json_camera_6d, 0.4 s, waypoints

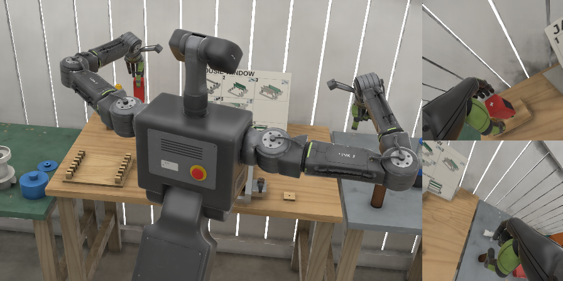R 465 -46 1697, -3 85 53, 38 -48 79, 10, tips 18 29 106, 18 65 108, 6 43 74, -10 40 66, -21 39 60. L -289 -245 2127, -3 86 51, 2 51 -86, 70, tips 15 -5 124, 21 -90 126, 4 -89 125, -13 -90 122, -27 -91 108. Base. Camera 1134, 3 -85 -52
{"right": {"position": [0.465, -0.046, 1.697], "rotation": [-0.925, -0.227, 0.305, 0.379, -0.478, 0.793], "gripper": 0.010, "thumb": [0.018, 0.029, 0.106], "index": [0.018, 0.065, 0.108], "middle": [0.006, 0.043, 0.074], "ring": [-0.010, 0.040, 0.066], "little": [-0.021, 0.039, 0.060]}, "left": {"position": [-0.289, -0.245, 2.127], "rotation": [0.999, 0.019, 0.033, 0.019, 0.515, -0.857], "gripper": 0.070, "thumb": [0.015, -0.005, 0.124], "index": [0.021, -0.090, 0.126], "middle": [0.004, -0.089, 0.125], "ring": [-0.013, -0.090, 0.122], "little": [-0.027, -0.091, 0.108]}, "base": [0.000, 0.000, 0.000]}

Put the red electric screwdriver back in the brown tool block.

{"right": {"position": [0.465, -0.045, 1.697], "rotation": [-0.925, -0.226, 0.305, 0.378, -0.478, 0.793], "gripper": 0.009, "thumb": [0.018, 0.030, 0.106], "index": [0.018, 0.065, 0.107], "middle": [0.006, 0.043, 0.074], "ring": [-0.010, 0.040, 0.066], "little": [-0.021, 0.039, 0.059]}, "left": {"position": [-0.274, -0.237, 2.027], "rotation": [0.984, 0.122, -0.133, -0.177, 0.504, -0.846], "gripper": 0.070, "thumb": [0.015, -0.005, 0.124], "index": [0.020, -0.090, 0.126], "middle": [0.004, -0.089, 0.125], "ring": [-0.013, -0.090, 0.122], "little": [-0.027, -0.091, 0.108]}, "base": [0.000, 0.000, 0.000]}
